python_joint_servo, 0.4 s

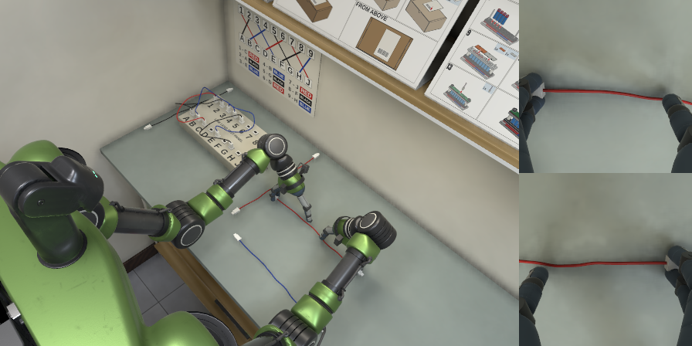R joints -7 34 73 45 -97 106, 657 -65 20, 1 8 -100, 1 -100 -8, 124, tips 0 -71 146, 12 71 146, -12 70 145. L joints 1 33 74 45 -99 105, 666 148 19, 2 -8 -100, 10 -99 8, 124, tips 0 70 145, 12 -72 145, -12 -71 145. Torso joints 520. Base. Camera 5 -455 1218, 43 49 -76, 75 -66 0
right.servo_j([-0.116, 0.597, 1.266, 0.779, -1.696, 1.844])
right.gripper.move(0.124)
right.move_thumb(0.000, -0.071, 0.146)
right.move_index(0.012, 0.071, 0.146)
right.move_middle(-0.012, 0.070, 0.145)
left.servo_j([0.024, 0.584, 1.287, 0.783, -1.725, 1.824])
left.gripper.move(0.124)
left.move_thumb(0.000, 0.070, 0.145)
left.move_index(0.012, -0.072, 0.145)
left.move_middle(-0.012, -0.071, 0.145)
torso.move(0.520)
base.move(0.000, 0.000, 0.000)

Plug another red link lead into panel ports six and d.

right.servo_j([-0.095, 0.598, 1.298, 0.847, -1.719, 1.873])
right.gripper.move(0.119)
right.move_thumb(0.000, -0.070, 0.146)
right.move_index(0.012, 0.065, 0.148)
right.move_middle(-0.012, 0.065, 0.149)
left.servo_j([0.049, 0.587, 1.314, 0.858, -1.748, 1.853])
left.gripper.move(0.117)
left.move_index(0.012, -0.064, 0.148)
left.move_middle(-0.012, -0.064, 0.148)
torso.move(0.518)
